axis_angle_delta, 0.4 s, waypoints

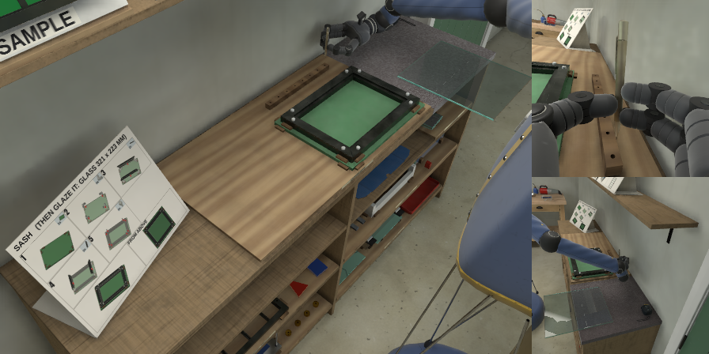R 846 -624 119, 42 90 -7, 90 -41 11, 2, tips 0 -14 158, 15 10 160, -15 10 160. Base. Camera 164 824 1124, 37 -58 -73, -84 -54 0

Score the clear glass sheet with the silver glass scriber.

position: -5.0 -4.2 1.5; rotation: -0.86 0.51 -0.03 20.8; gripper: 0.0; thumb: 0.0 0.5 -0.3; index: 0.0 -0.5 -0.2; middle: 0.0 -0.4 -0.1
base: 0.0 0.0 0.0
